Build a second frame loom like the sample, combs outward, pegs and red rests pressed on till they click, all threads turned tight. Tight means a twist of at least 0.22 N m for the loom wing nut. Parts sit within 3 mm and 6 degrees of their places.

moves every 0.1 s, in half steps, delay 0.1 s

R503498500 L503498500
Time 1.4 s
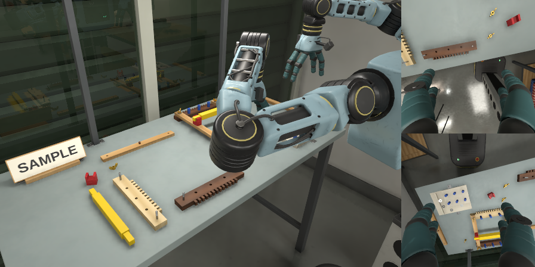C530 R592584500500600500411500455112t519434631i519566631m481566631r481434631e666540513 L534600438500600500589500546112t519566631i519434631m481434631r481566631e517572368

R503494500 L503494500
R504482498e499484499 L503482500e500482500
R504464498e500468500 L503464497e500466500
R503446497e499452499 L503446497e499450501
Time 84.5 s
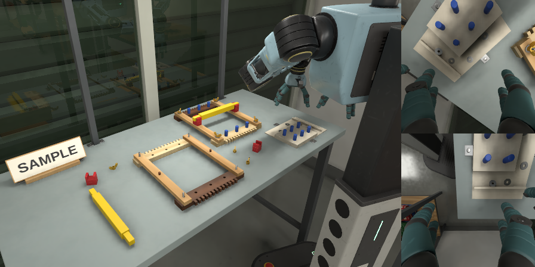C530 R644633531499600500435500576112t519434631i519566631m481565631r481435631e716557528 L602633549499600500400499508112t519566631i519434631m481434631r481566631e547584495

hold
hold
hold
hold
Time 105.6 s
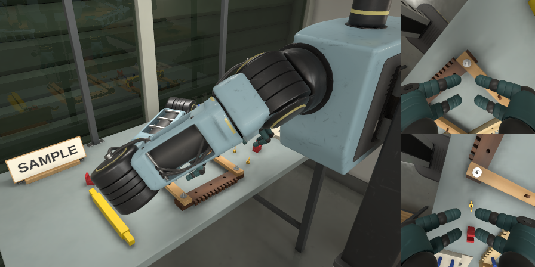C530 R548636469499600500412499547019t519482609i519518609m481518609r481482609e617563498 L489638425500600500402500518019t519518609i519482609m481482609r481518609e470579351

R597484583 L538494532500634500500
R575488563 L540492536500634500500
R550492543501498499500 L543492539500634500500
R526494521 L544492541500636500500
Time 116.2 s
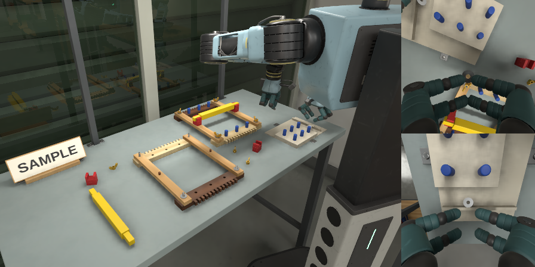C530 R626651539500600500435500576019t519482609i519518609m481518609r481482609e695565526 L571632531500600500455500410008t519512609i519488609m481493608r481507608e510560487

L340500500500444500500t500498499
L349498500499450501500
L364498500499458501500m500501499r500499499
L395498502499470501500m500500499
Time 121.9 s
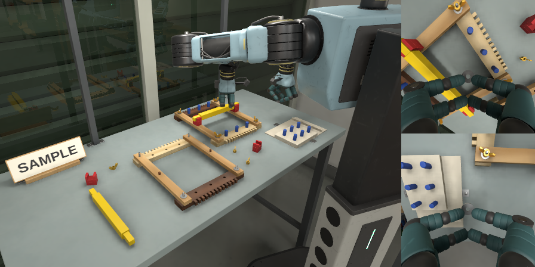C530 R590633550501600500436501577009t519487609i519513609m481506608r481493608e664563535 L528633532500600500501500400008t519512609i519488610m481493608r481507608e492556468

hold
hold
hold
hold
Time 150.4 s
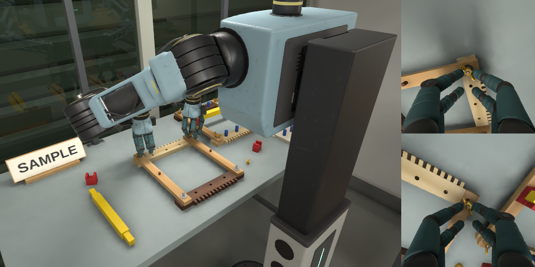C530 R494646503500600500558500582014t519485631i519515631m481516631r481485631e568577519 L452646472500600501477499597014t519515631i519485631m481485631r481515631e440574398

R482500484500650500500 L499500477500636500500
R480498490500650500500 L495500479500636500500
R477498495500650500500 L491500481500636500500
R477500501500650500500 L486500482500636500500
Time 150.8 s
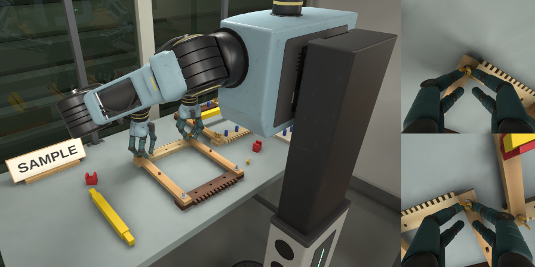C530 R491646501500600500600500508015t518484632i519515632m481516631r481485631e565581514 L451646469500600501554499584015t519516631i519484631m481485631r481515631e438571396

R478500507500652500500i500500499 L484500485500636500500t500500499
R479500511500652500500t500501499e486528468 L481498488500636500500
R484498515501650501500 L480498492501636501500t499499499
R487498518501650501500 L479498497501636501500
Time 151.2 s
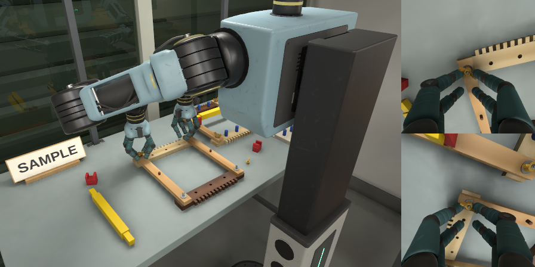C530 R487646502500600500576499435016t518485631i519517631m481516631r481485631e563584511 L448646467500600500596500530015t519516631i519484631m481485631r481515631e437568394

R492498520500650500500i500498499 L482500502501636501500i500501500
R498498520500634500500 L485498505499620501500t500499500
R500494508500552500500 L497492503500542500500
R504488493501458501500i500497500 L511486497500452500500i500501500
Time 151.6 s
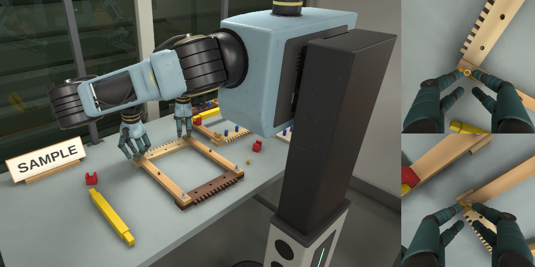C530 R486646505500600500504499400016t518485631i519516631m481516631r481485631e562588506 L445646467500600500590500457015t518515631i519484631m481485631r481515631e436566395

R506482481501386501500 L521482495500384500500e501504496
R512482478501356501500 L527482497500358500500e501504499
R516482479500350500500i500500499 L527484503500350500500t500501500
R521484484500350500500i500501500 L526484507500350500500
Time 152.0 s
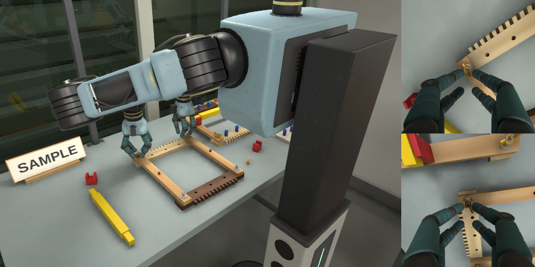C530 R487643502500600500568500427013t518485631i519514631m481516631r481485631e563585511 L448643467500600501596500527014t518515631i519485631m481485631r481515631e436566394

R525488488500350500500 L523488513499348499500
R527494492500350500500e515478525 L519492518499350499500
R528498499501350499500 L515498519499350499500
R527500503500350500500 L509498522500350500500
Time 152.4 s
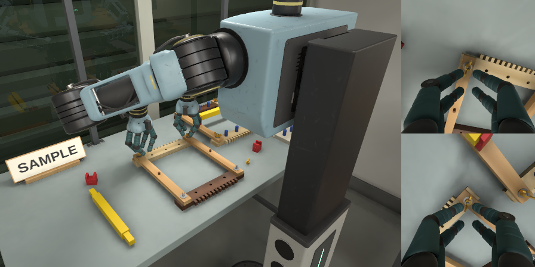C530 R491642501500600500600500507013t518485631i519515631m481516631r481485631e566581515 L451641469500600500540500592015t518516631i519485631m481485631r481515631e437569396

R526498510500348500500 L505500524500348500500
R523498513500348500500 L500498524500348500500
R519498518500350500500 L495500523500350500500
R514498521500350500500 L488498519500350500500
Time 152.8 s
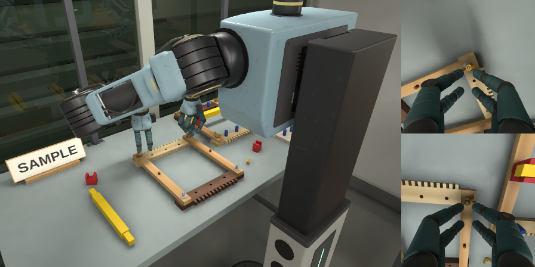C530 R494642502500600500566500575013t518485631i519515631m481516631r481485631e568577519 L451641473501600500464500593015t518516631i519485631m481485631r481515631e439572398

R509498522500350500500 L485500516500350500500
R504502522500350500500 L481500512500350500500
R498514523500350500500 L478514507500350500500
R492526520500366500500 L479526500500366500500
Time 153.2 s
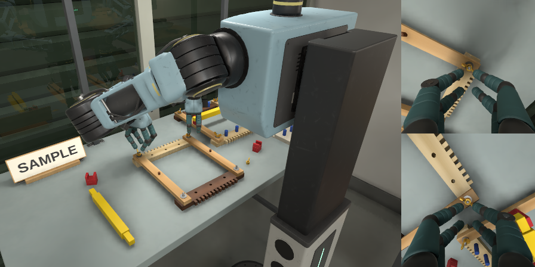C530 R495642506500600500484500599013t518485631i519515631m481516631r481485631e569571522 L449642476500600501405500531015t518516631i519485631m481485631r481515631e441576400

R496524507500446500500 L491526498500448500500
R504516493500542500500 L510518498500542500500
R510506480500614500500e508528488 L522506496500614503500
R509502476500642500500e511534485 L527500495501642501500
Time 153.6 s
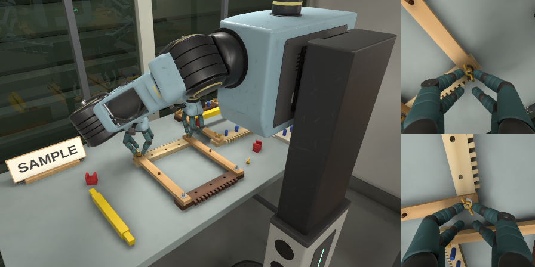C530 R495646507500600500463500593013t518485631i519515631m481516631r481485631e567571522 L447646476501600500400501509015t518516631i519485631m481485631r481515631e443579400

R503500476500650500500 L525498488501650501500
R496500475500650500500t500500501 L521498484500650500500
R489500476500652500500 L515498478500650500500t500499500
R485500478500652500500 L512498475500650500500
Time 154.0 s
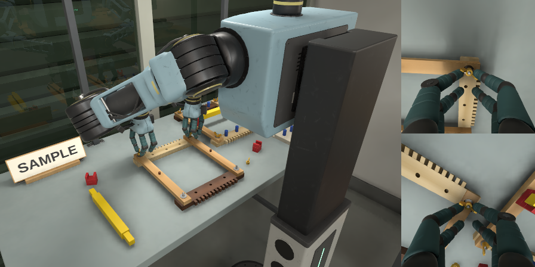C530 R495646503500600500547500588015t518485631i519516631m481516631r481485631e569576519 L451646474500600501443500582016t519516631i519485631m481485631r481515631e441576400

R482500484500652500500t501499500 L507498474500652500500t500498500
R480500487500650500500 L500498473500652500500
R477500493500650500500 L496500475500650500500
R476500500500650500500i500498500 L489500476500650500500t500499500
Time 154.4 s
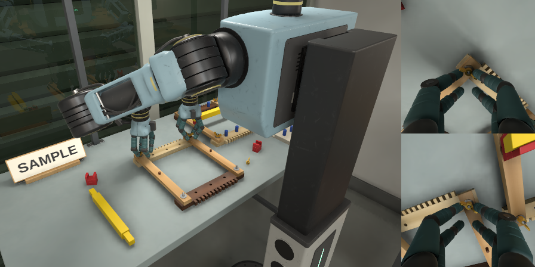C530 R491646501500600500600500508016t519484631i519517631m481516631r481485631e566582514 L451646469500600500538500592015t519515631i519484631m481485631r481515631e438571396

R476500505500650500500i500497500 L485500481501650501500
R478498509500650500500e483526468 L482498484501652501500
R484500515500652500500i500496499e486526468 L480498490500652500500i500502499
R488500519500652500500t500501500e487524469 L477498495500650500500
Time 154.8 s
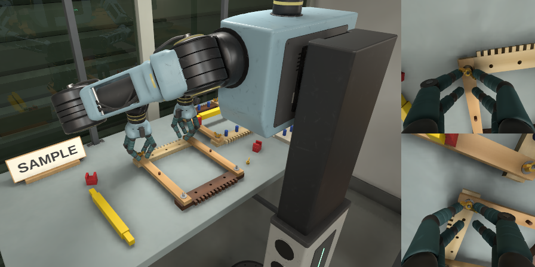C530 R487646502500600500577500436017t519484631i519517632m481516631r481485631e564585511 L449646467500600501592500539015t519515631i519483632m481485631r481515631e437568395

R493500523500652500500e492522473 L477500501500650500500t499500500i500503499
R498500523500642500500 L479498505501642501500
R502500515500600500500t499501499 L486498506501602501500i500503499
R503500508501554501500i500497499 L493498505499556501500i500503499
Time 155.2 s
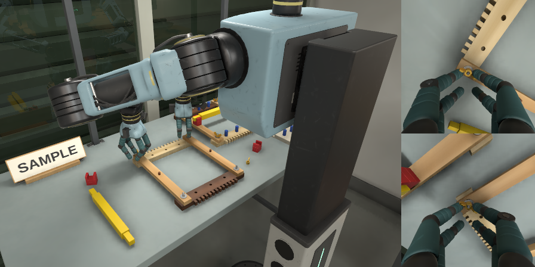C530 R486646506500600499495499400016t519484631i519516631m481516631r481485631e562590505 L444646467500600501587500450015t518515631i519484631m481485631r481515631e435565395

Li500503499
L503498500
Rt500502500
hold
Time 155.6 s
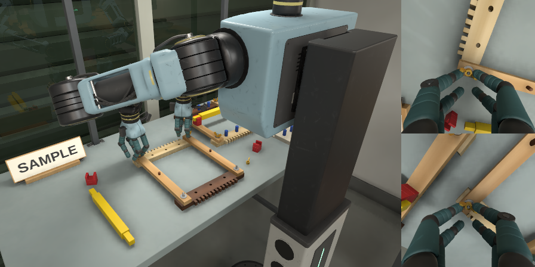C530 R486646506500600500487500401015t518484631i519516631m481516631r481485631e563590505 L444646467500600500582500443015t518515631i519484631m481485631r481515631e435565396

Ri500497499 Lt500499500
Li500503499
hold
L503498500
Rt501501499i500497498 Lt501500500
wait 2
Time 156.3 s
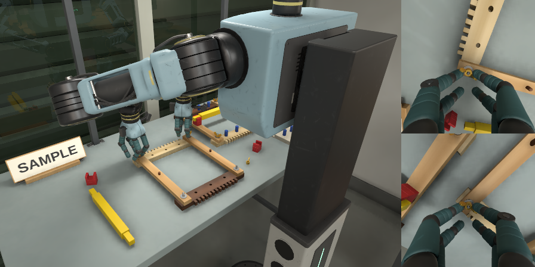C530 R486646506500600500487500401014t518485631i519515631m481516631r481485631e563590505 L444646467500600500582500443015t518515631i519484631m481485631r481515631e435565396

Ri500497499
hold
R501494496500474500500 L507494498501474501500
R501488487500426500500i500497500 L514490494503426500500t499500499
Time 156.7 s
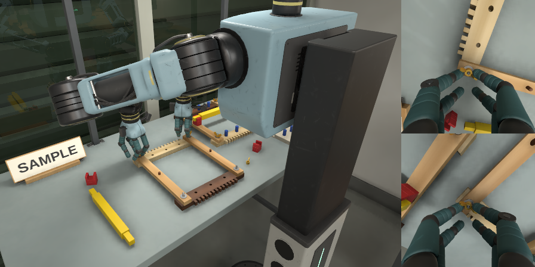C530 R486646506500600500487500401014t519485631i519515630m481516631r481485631e563590505 L444646467500600500582500443015t519515631i519485631m481485631r481515631e435565396

R503482479500382500500t500502500 L521486492501382499500e500502492
R509482476501358499500t500500501 L525484493501358499500i500501500
R515482478501350499500i500501501 L527482500500352500500i500499500
R519484482500350500500i500502501 L527482506500350500500t500500501i500498501
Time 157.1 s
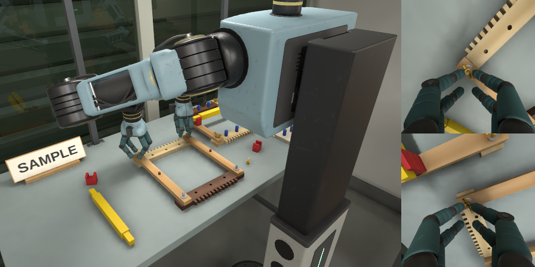C530 R486644503500600500541500409010t519486631i519513630m481516631r481485631e563587508 L447644466500600501600500495012t518515630i519487630m481485631r481515631e435565394

R523486486499350499500i500503501 L525486512499350499500
R525492490499350499500i500502500e514478526 L522492515499348499500
R527496495500348500500e515478525 L518496519499348499500
R528498502500348500500e518476525 L514498521500348500500
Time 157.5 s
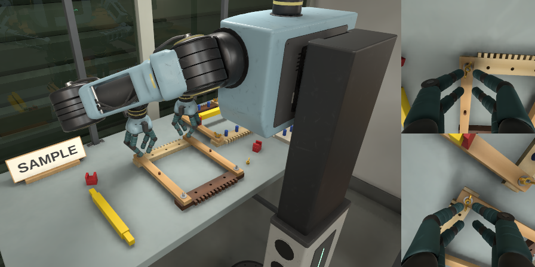C530 R490642501500600500599500485014t519485631i519515631m481516631r481485631e565581514 L451642469500600500559500581014t518515631i519485631m481485631r481515631e437569396

R527498506500348500500e517472526 L508498524500350500500
R525498512499350499500 L501498523500350500500
R521500516499350499500 L497498524500350500500
R515498519500350500500 L491500522500350500500
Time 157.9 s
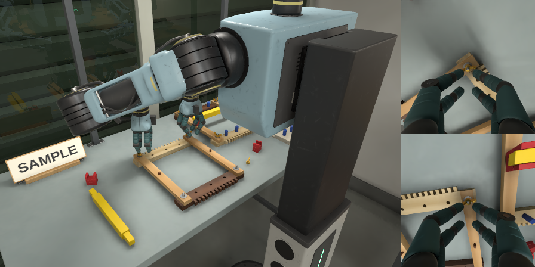C530 R493642502500600501581500559014t519485631i519515631m481516631r481485631e567578518 L452642472500600500485500599014t518515631i519485631m481485631r481515631e438571398

R511498524500350500500 L485500519500350500500
R508498524500348500500 L482500514500350500500
R501506523500348500500 L479506508500348500500
R494522522500348500500 L479520502500348500500
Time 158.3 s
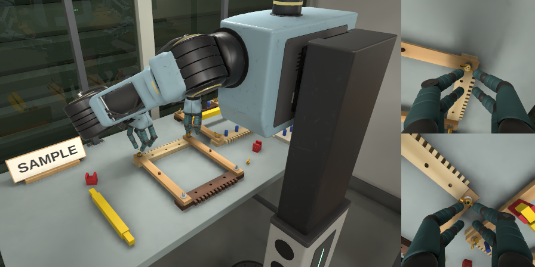C530 R495642505500600500505500600014t519485631i519515631m481516631r481485631e569572521 L449642476500600500414500551014t518515631i519485631m481485631r481515631e441575400

R493528513500402500500 L486526498500402500500
R500522500500496500500 L501522499501498501500
R508510485500584500500 L515512498501584501500
R512502478500634500500e511530488 L525502496501632501500
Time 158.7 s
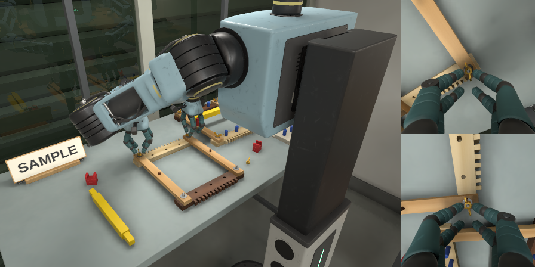C530 R494646508500600500448500585014t519485631i519515631m481516631r481485631e567571522 L447645476500600500400500494014t518515631i519485631m481485631r481515631e443578400

R509500476500648500500 L527498492501648501500
R503500476500652500500 L525498488501650501500
R495500476500650500500 L519500482500650500500
R488500478500652500500 L512500478499650501500t500500499
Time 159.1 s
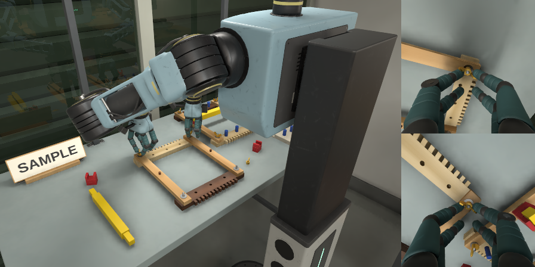C530 R495646504501600500526500597015t519485631i519516631m481516631r481485631e569576520 L451646475500600501426499568015t518516632i519485631m481485631r481515631e441576400

R482500481500652500500 L509500476499652501500
R481498485500652500500i500499500 L502498474501652501500
R478498491501650501500t500499499 L497498473500650500500t500499500
R477500495501650501500i500498500e483530468 L492498476500650500500
